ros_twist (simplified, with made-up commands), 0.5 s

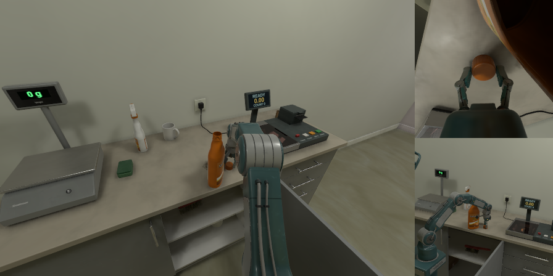R 583 -230 924, 6 5 -100, 75 66 7, 41. Camera 25 120 1504, 78 -32 -54, -38 -93 0

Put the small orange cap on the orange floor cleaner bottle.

twist: {linear: {x: -0.001, y: -0.001, z: 0.065}, angular: {x: 0.00, y: 0.00, z: 0.05}}
gripper: {position: 0.031}
